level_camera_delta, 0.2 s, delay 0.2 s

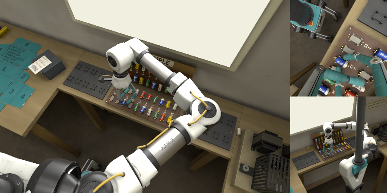R -125 844 413, -6 98 -16, 39 17 90, 51, tips 0 53 154, 17 10 199, -19 10 199. Base. Camera 873, -2 88 47, 100 2 0

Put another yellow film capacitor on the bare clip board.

R503464496500510499499t500500500i500500500m502500501 B500500500
